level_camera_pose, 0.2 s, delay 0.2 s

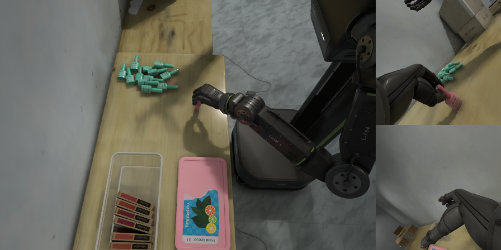R 30 421 685, 9 -4 -100, -100 -1 -9, 81, tips 13 -10 103, 18 89 104, 3 90 105, -11 90 102, -24 88 86. L 50 710 509, -40 87 30, 70 50 -52, 7, tips 12 -26 104, 18 -49 106, 3 -44 104, -10 -41 102, -23 -42 92. Camera 777, 1 87 50, 100 -1 0
R508605421509496400400499491081t500500500i500500500m500500500r500500500l500500500 L512678377460587530570550448007t500500500i500500500m500500500r500500500l500500500

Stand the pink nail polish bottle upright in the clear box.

R508605421509496400400498491081 L508663371459587527573549453000t502488497i499510497m500502499r500501500l500501500
